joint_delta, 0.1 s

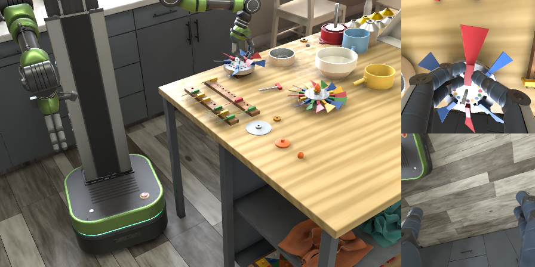R joints -4 55 20 3 -115 5, 659 -171 1046, 0 0 -100, 100 0 0, 126, tips 0 -75 146, 12 74 147, -12 74 147. L joints 78 19 63 9 -111 14, 193 672 920, 2 18 -98, 3 -98 -17, 7, tips 0 13 145, 12 -11 147, -12 -12 146. Torso joints 837. Base. Camera 1911 -128 1810, -78 26 -56, 35 93 -6

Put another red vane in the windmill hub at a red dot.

R501502495500502499500 L525552394529536567493t500492496i500508497m500507497 B500500500
